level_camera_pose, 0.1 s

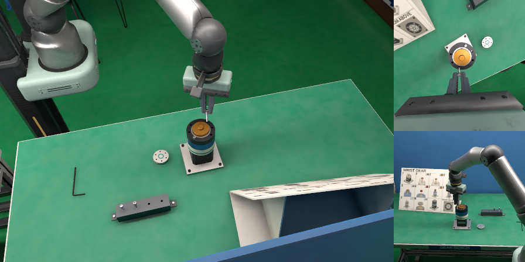R 18 645 572, 0 100 0, -98 0 20, 7. Camera 827, -1 79 61, 100 2 0
R504661393500600500402500520007

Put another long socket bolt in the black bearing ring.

R504662393500600500402500520000
